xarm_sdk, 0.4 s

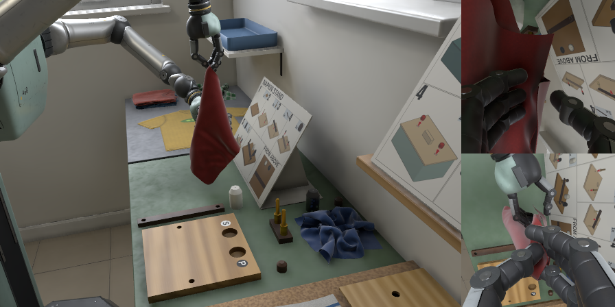R 594 103 380, 10 10 -99, 99 11 11, 0, tips 0 -3 144, 23 -4 144, 0 10 150, -23 -4 144. L 615 107 180, 44 -82 -37, 88 48 -1, 25, tips 0 22 145, 23 -20 147, 0 -20 147, -23 -20 147. Base. Camera 561 -1077 662, 6 90 -43, 99 -9 -6
right.set_servo_cartesian([593.6, 103.2, 380.4, 173.8, -5.1, 96.9])
right.set_gripper_position(0)
right.move_thumb(0.0, -3.3, 143.8)
right.move_index(23.0, -3.7, 144.2)
right.move_middle(0.0, 10.2, 150.1)
right.move_ring(-23.0, -4.1, 144.4)
left.set_servo_cartesian([614.7, 107.4, 180.3, -179.1, 68.1, 119.4])
left.set_gripper_position(167)
left.move_thumb(0.0, 22.1, 144.9)
left.move_index(23.0, -20.3, 146.7)
left.move_middle(0.0, -20.4, 146.6)
left.move_ring(-23.0, -20.3, 146.6)
base.move(0.0, 0.0, 0.0)

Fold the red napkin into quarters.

right.set_servo_cartesian([593.5, 103.0, 380.5, 173.8, -5.1, 96.9])
right.move_thumb(0.0, 5.6, 139.4)
right.move_index(23.0, -3.2, 144.9)
right.move_middle(0.0, -5.3, 143.6)
right.move_ring(-23.0, -4.7, 144.1)
left.set_servo_cartesian([614.8, 107.4, 180.4, -179.1, 68.1, 119.4])
left.set_gripper_position(70)
left.move_thumb(0.0, 14.5, 144.8)
left.move_index(23.0, -12.5, 146.7)
left.move_middle(0.0, -12.7, 146.6)
left.move_ring(-23.0, -12.7, 146.6)
